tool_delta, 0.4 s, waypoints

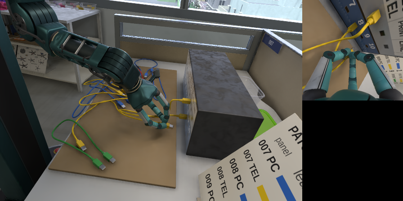R 71 381 446, 67 73 -13, 21 -35 -91, 6, tips 0 -15 153, -3 -2 147, -13 8 153. Base. Camera 442, 4 57 82, 100 -7 0

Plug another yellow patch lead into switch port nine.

R443525489499500502494t500510495i500500500m513493493 B500500500
